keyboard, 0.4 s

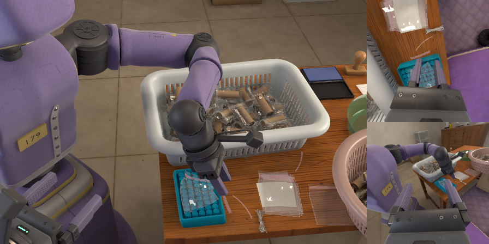R -156 440 318, 46 7 88, 88 5 -47, 68. L 80 623 474, 41 90 -12, -26 0 -97, 26. Camera 707, 0 69 72, 100 0 0

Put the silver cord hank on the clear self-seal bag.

L> d20 r1 s6 e16
